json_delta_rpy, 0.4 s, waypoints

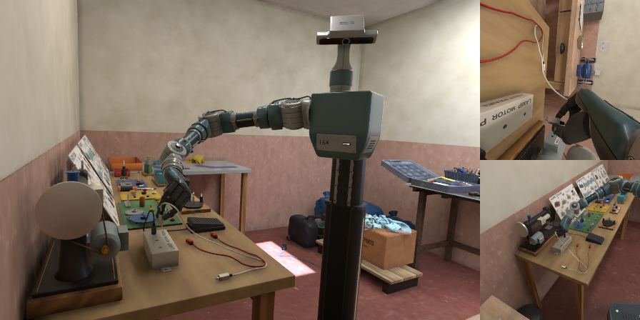R 592 -249 956, 74 9 -66, -13 99 -1, 2, tips 15 35 124, 16 59 125, 6 45 63, -10 43 56, -22 42 51. Base. Camera 1064 392 1203, -77 -63 -12, -64 77 4

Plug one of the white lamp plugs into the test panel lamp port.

{"arm": {"position": {"x": 1.5, "y": -2.4, "z": -26.3}, "rotation": {"roll": 0.9, "pitch": -2.1, "yaw": -4.2}, "grip": 0.00, "thumb": {"thumb_x": 2.0, "thumb_y": 7.0, "thumb_z": -2.5}, "index": {"index_x": 1.5, "index_y": -8.5, "index_z": -2.5}, "middle": {"middle_x": 0.0, "middle_y": 0.0, "middle_z": -1.0}, "ring": {"ring_x": -0.1, "ring_y": 0.1, "ring_z": 0.1}, "little": {"little_x": 0.3, "little_y": -0.1, "little_z": 0.7}}}
